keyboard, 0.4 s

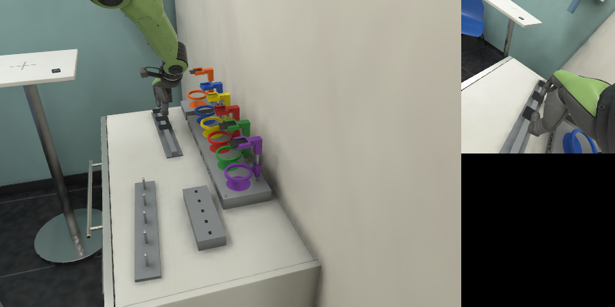R -214 527 1055, -7 100 -6, -36 3 93, 24, tips 17 19 107, 17 74 108, 6 43 74, -10 40 66. Base. Camera 602, 0 54 84, 100 0 0

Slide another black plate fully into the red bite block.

> f14
